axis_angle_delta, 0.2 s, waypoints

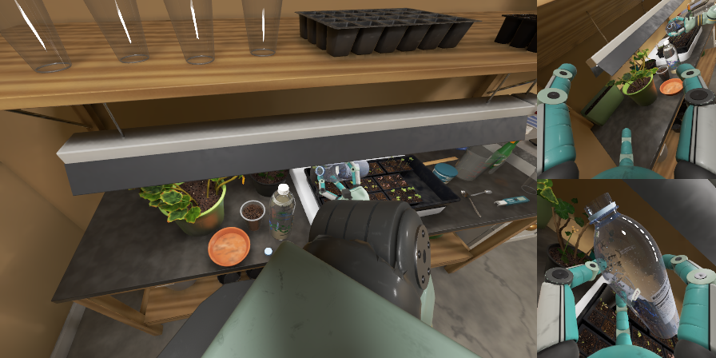R 175 -584 255, 83 -54 11, -55 -82 14, 75, tips 0 -40 146, 48 32 146, -37 11 145. L 523 126 390, 0 -100 -7, -100 0 -5, 142, tips 0 82 147, 71 -41 147, -71 -41 147. Camera 69 -66 719, 40 -58 -71, -82 -57 0

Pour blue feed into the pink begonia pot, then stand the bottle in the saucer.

right position: -0.8 1.1 0.1; rotation: -0.40 -0.62 0.68 1.5; gripper: 6.1; thumb: 0.0 0.7 -0.1; index: -2.0 -1.7 -0.2; middle: 1.1 0.4 -0.1
left position: 0.0 0.0 0.0
